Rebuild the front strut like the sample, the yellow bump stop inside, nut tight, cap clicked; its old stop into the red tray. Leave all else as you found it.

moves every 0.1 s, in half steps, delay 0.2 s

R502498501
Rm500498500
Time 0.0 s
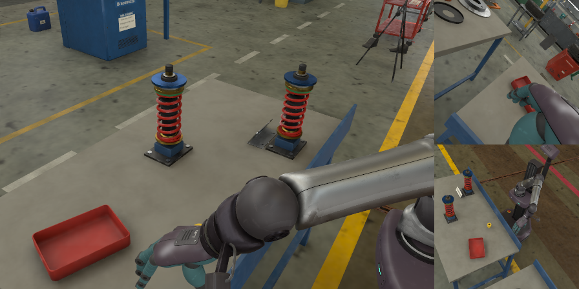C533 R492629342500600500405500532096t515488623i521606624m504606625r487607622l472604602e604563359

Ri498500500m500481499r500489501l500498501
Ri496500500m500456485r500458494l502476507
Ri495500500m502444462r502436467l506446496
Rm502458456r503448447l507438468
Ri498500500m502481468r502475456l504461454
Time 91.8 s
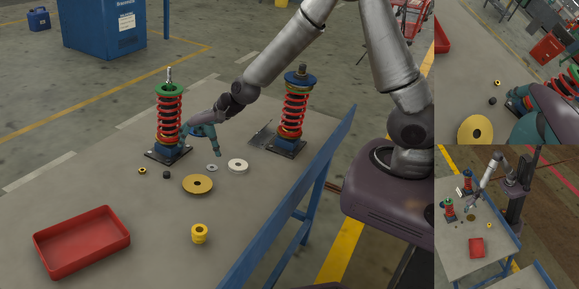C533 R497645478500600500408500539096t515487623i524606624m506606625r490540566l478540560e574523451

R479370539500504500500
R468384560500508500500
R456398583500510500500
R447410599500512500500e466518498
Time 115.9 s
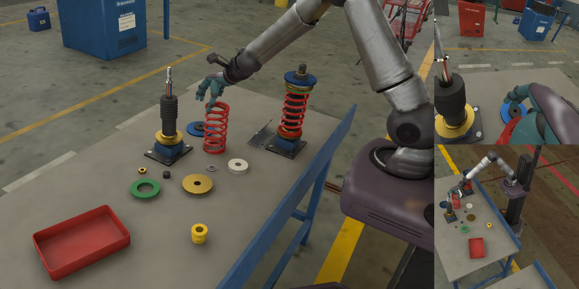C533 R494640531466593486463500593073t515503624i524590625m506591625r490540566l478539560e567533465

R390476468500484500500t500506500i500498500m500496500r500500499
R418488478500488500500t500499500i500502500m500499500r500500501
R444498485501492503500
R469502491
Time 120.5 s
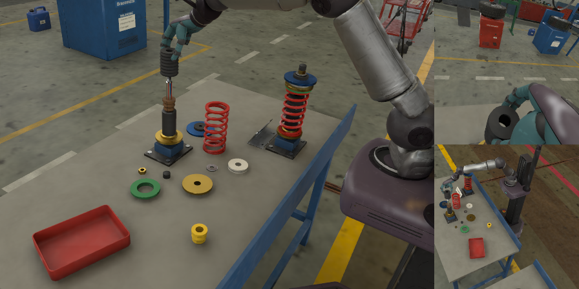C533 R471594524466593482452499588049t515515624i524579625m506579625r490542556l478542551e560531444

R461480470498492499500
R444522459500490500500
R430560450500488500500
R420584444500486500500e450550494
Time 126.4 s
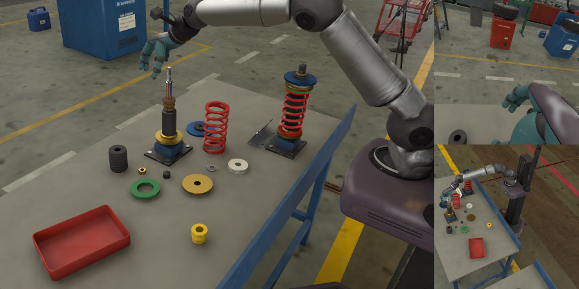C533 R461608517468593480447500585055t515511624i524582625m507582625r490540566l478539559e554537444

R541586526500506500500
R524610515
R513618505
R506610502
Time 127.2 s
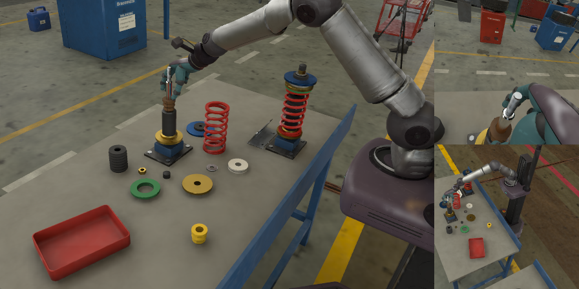C533 R471633525467593482452500588056t515511624i524582625m507582625r490540567l478539559e554541455

hold
hold
hold
Rt500506500i500494500m500494500
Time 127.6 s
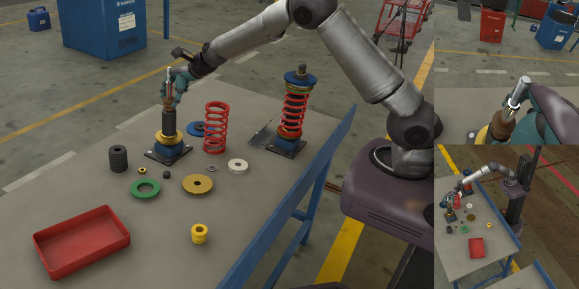C533 R471637525467593482452500588056t515511624i524582625m507582625r490540567l478539559e553541456

R502498501t500513500i500488500m500488500
Ri500488500m500488500
Rt500511500i500490500m500493500
Rt500498500i500498500m500498500
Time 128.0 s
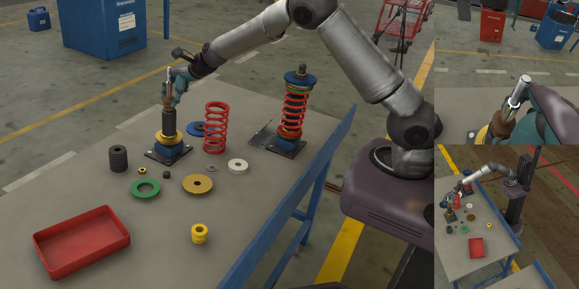C533 R471637525467593482452500588037t515521624i524572625m507572625r490540567l478539559e553541456

Rt500503499m500498499r500500499
Rt501509498i499497499m500495498r500500497l501500498
Rt501515497i499495499m500494498
Rr500500497l501501497
Rt501514497i499493498m499492498r500500497
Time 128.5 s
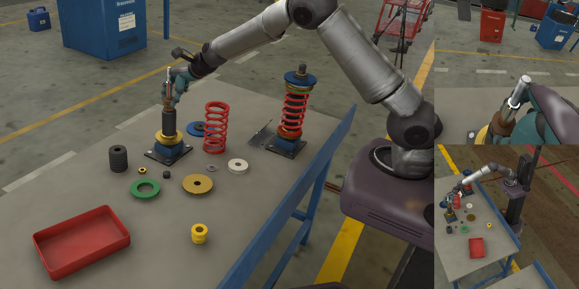C533 R471637525467593482452500588035t515521624i524571625m507571625r490540565l479539558e553542456

Ri499492498r500500497l500500498
Rr500500497l500500498
Ri500493499m500493498r500500497l500500498
hold
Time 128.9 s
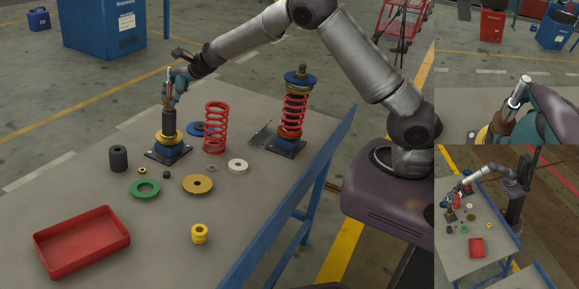C533 R471637525467593482452500588033t516522624i523570625m506570625r490540561l479540555e553542456

Rt500514497r500501497l500501498
hold
R503490499
R503482499r500501499l500501498
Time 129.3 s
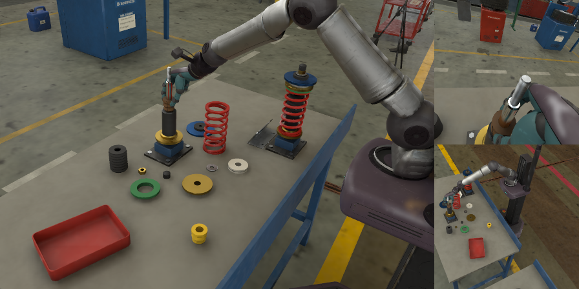C533 R471637525467593482452500588033t515522624i524570625m506570625r490540558l479541553e553542456

R503462499
R503446499
R502424501r499501499
R504408502e506480459
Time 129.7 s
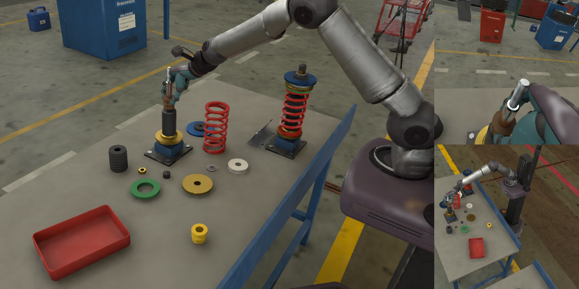C533 R471634524467593482452500588033t515522624i524570625m506570625r490541557l478542551e554540454

R502396501e508478460
R504392500
R503390499
R503390499
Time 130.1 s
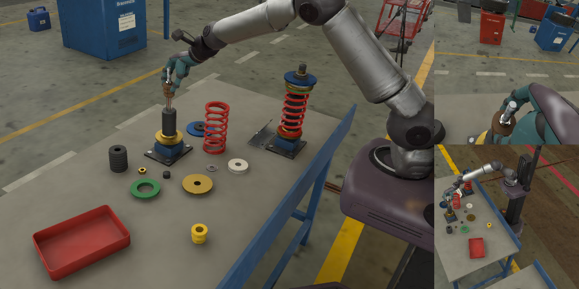C533 R471620525467593482452500588033t515522624i524570625m506570625r490542556l478542551e556536448

R502392496
R498398488500498500500
R492422473501496498500
R484452452500492500500
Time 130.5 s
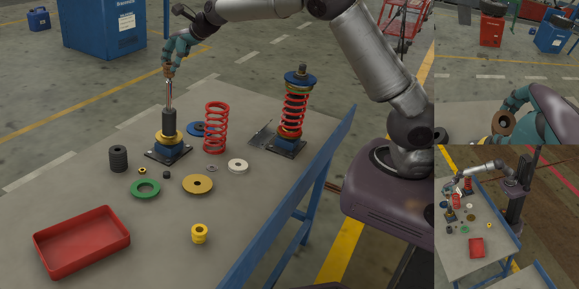C533 R471603524467593482452500588033t515522624i524570625m506570625r490542556l478542551e559532444

R473496425500486500500
R466532407500484500500
R459560391500480500500e492506464
R457574386500480500500
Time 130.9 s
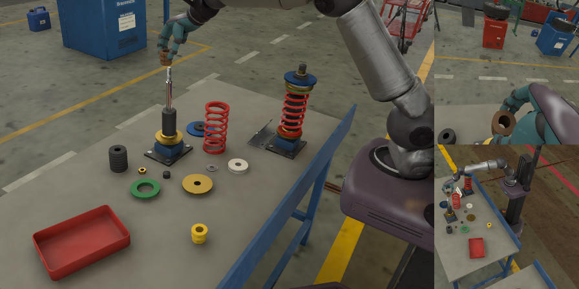C533 R468597516468593481448500585033t515522624i524570625m506570625r490542556l478542551e560530440

R456580383500480500500
R455582381500480500500
R455582381500480500500
R455584381500478500500
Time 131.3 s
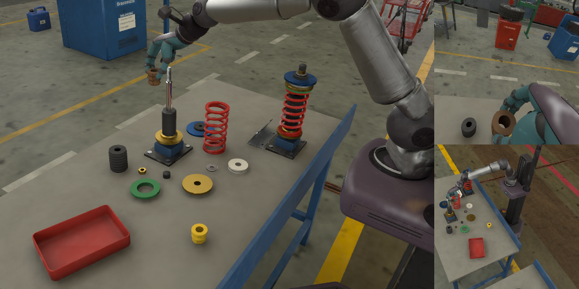C533 R461608498470593477439500579033t515522624i524570625m506570625r490542556l478542551e558532435

R455582381499478502500
R455584381497478501500
R456582379499480502500
R455582381500480500500
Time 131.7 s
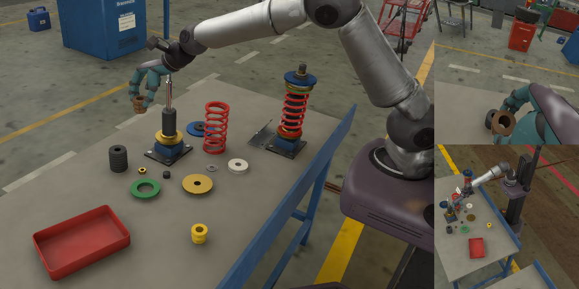C533 R453621480473593474430500572033t515522624i524570625m506570625r490542556l478542551e555535432

R455582381500480500500e460546472
R455582381500478500500e458552471
R455582381500478500500
R455582381500480500500
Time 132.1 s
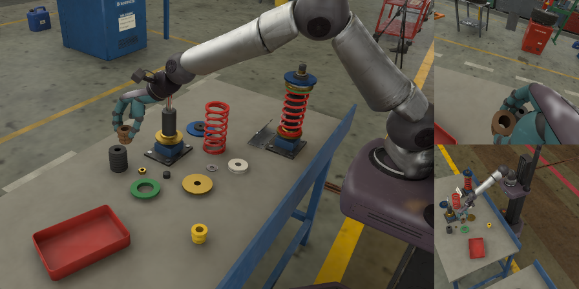C533 R446635461476593471423500563033t515522624i524570625m506570625r490542556l478542551e549542428

R455582381499480502500
R455582381499480502500
R457582382499480502500
R456580383499480502500t502514497i498493498r500501499
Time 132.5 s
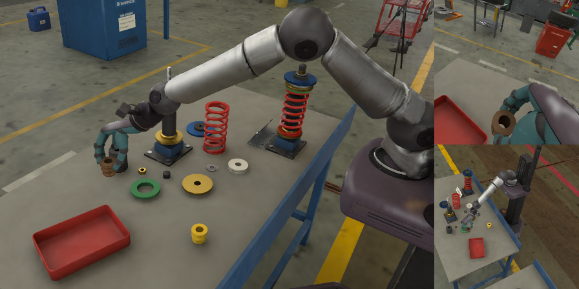C533 R438648442480593469416500554033t515522624i524570625m506570625r490542556l478542551e542552423

R460572394500482500500
R466562407500484500500
R477546432500488500500
R485530452499492502500
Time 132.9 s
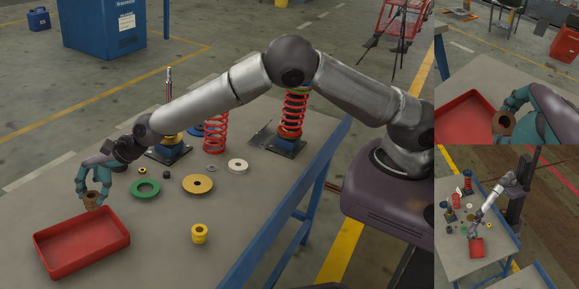C533 R431661424484593467411500545033t516522624i523570625m506570625r490543556l478542551e537565417

R493516475
hold
hold
hold
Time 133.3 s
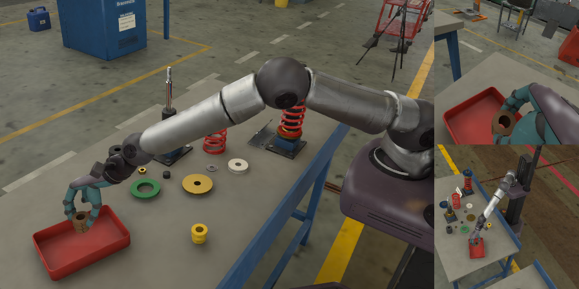C533 R428666416485593466409500541033t516522624i523570625m506570625r490543556l478542551e536570416

hold
R502508501
R502518501t500514497
R502536501
R504548502
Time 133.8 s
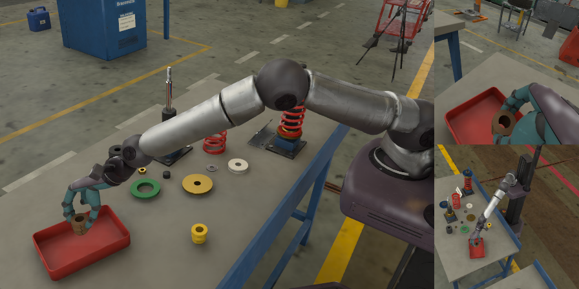C533 R428667416485593466409500541033t516522624i523570625m506570625r490543556l478542551e535571416

R504554502
R504552502
R502538501
R504524502t500511498i500495499m500495499
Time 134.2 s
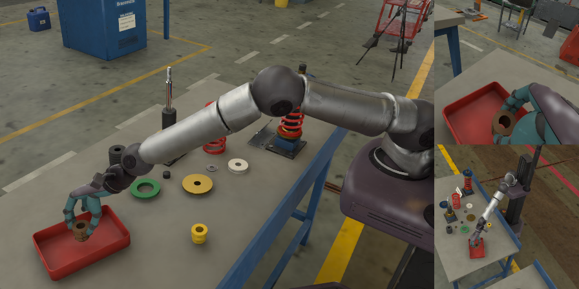C533 R428674416485593466409500541033t515522624i523570625m506570625r490543556l478542551e534576417

R502510501t500504500i500498500m500498500
Rt500499500i500501500m500501500
Rt500497500i500503500m500503500
Rt500495500i500505500m500505500
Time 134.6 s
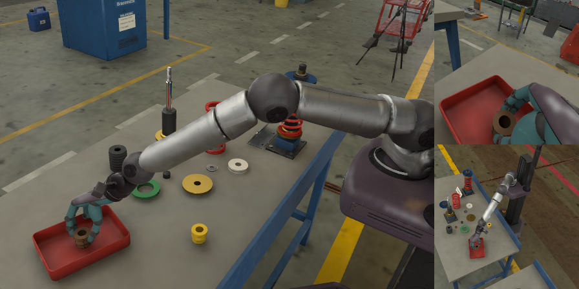C533 R428679416485593466409500541035t515521624i523570625m506571626r490543556l478542551e533578418

Rt500492500i500509500m500509500r500498504l500498504
Rt500495500i500507500m500507500r500499503l500499503
Ri500504500m500504500r500498507l501498506
Rr500499504
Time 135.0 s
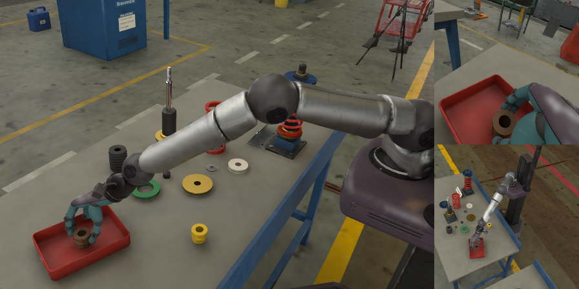C533 R428679416485593466409500541048t515515624i523577625m506578626r490542558l478541552e533579418

Rl500500503
Rr500500502l500500502
Rr500500502l500500502
Rr500500502
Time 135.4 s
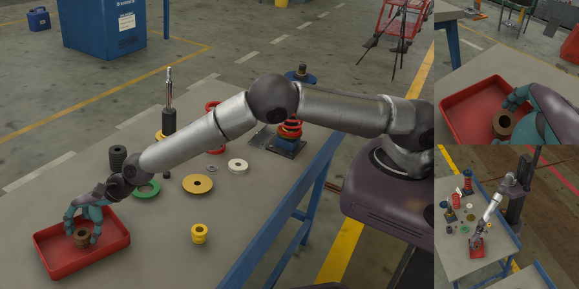C533 R428679416485593466409500541051t515513624i523580625m506580626r490540564l478540558e533579418

Rr500500502
Rr500500502l501500501
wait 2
R504488502t500498500i500503500m500502500
R506478501
R514464502
R525456502
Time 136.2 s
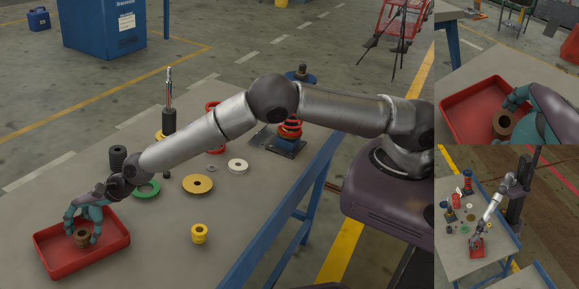C533 R428678416485593466409500541054t515512624i523582625m506581626r490540566l479539560e533578418

R547450507
R571452513
R600466516500502500500
R621480517
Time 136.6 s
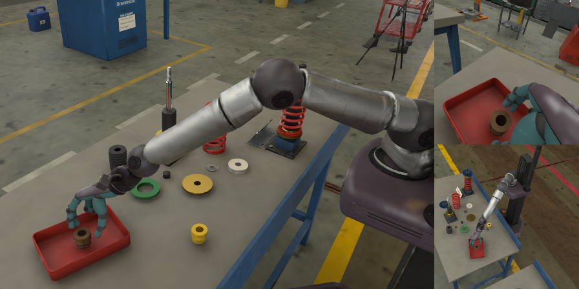C533 R434671417484593466409499541055t515512624i523582625m506582626r490540566l479539560e536567421

R634492516501502498500
R642496515501502498500
R644496514e543450623
R644498514498502499500e545462615
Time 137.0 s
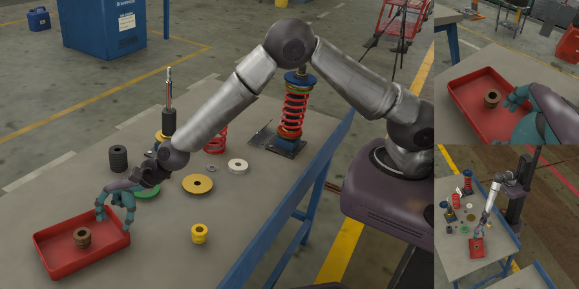C533 R453669420484593467410500543055t515512624i523582625m506582626r490540566l479539560e541553438

R643498515
R643500517498502499500
R643500517500502500500
R639500516500502500500
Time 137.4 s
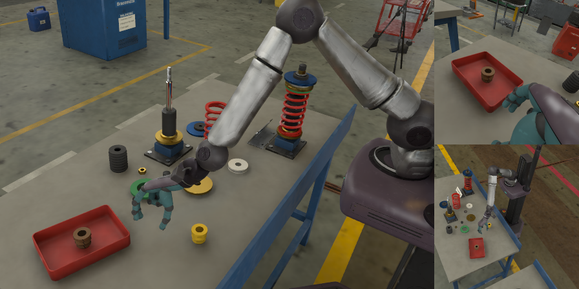C533 R475669422484593467410500544055t515512624i523582625m506582626r490540566l479539560e549547455

R625500514
R606500512
R579500510498502499500
R554500506
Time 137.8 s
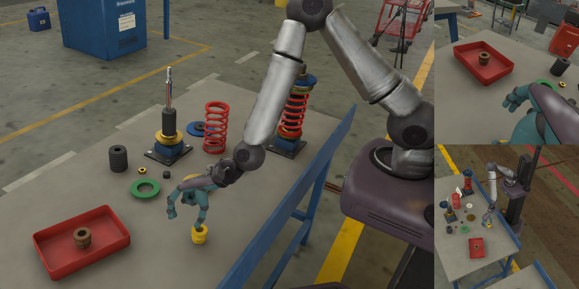C533 R495669425483593467411499545055t515512624i523582625m506582626r490540566l479539560e554544463

R531500504
R516500503500500500500
hold
hold
